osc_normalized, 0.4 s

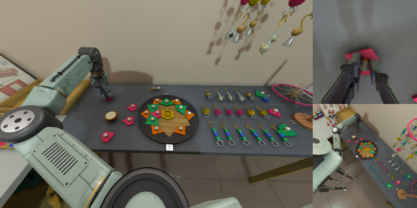R 804 165 36, 0 0 -100, -8 -100 0, 16. Base. Head -13 45. Camera 236 -19 462, 69 -16 -70, -23 -97 0

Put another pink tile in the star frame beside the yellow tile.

[-0.134, -0.253, 0.245, -0.001, -0.003, -0.229, 1.00, 0.000, 0.000, 0.000, 0.000, 0.000]
